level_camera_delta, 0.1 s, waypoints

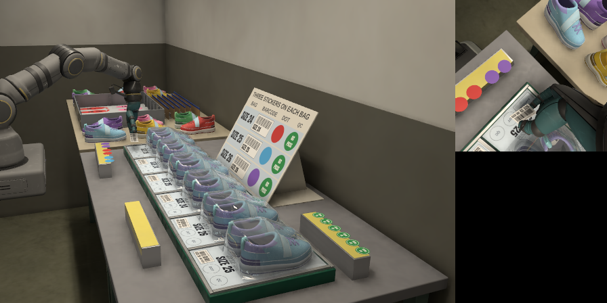R -340 441 1615, 24 64 -73, -19 77 61, 11, tips 12 23 105, 13 56 105, 5 36 62. Base. Camera 505, 0 30 95, 100 -1 0

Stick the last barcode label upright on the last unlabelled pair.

R497515502500499500501t500500500i499500501m500500500 B500500500
